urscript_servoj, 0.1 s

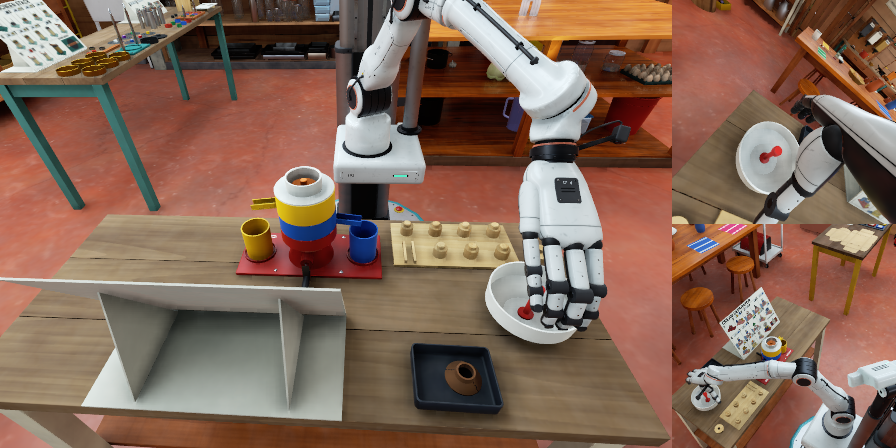R joints -26 29 79 -37 47 30, 739 291 855, -1 0 -100, 100 -2 -1, 136, tips 21 -42 159, 30 174 158, 5 175 159, -18 175 155, -41 171 126. Torso joints 330. Camera 1170 -40 1328, -76 -5 -65, -5 100 -2
servoj([-0.4606, 0.5087, 1.3840, -0.6506, 0.8266, 0.5202])
rq_move(0)
set_thumb([0.021, -0.042, 0.159])
set_index([0.030, 0.174, 0.158])
set_middle([0.005, 0.175, 0.159])
set_ring([-0.018, 0.175, 0.155])
set_little([-0.041, 0.171, 0.126])
set_torso([0.330])

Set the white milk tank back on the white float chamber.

servoj([-0.4611, 0.5111, 1.3860, -0.6520, 0.8224, 0.5247])
set_ring([-0.018, 0.175, 0.154])
set_little([-0.042, 0.170, 0.127])
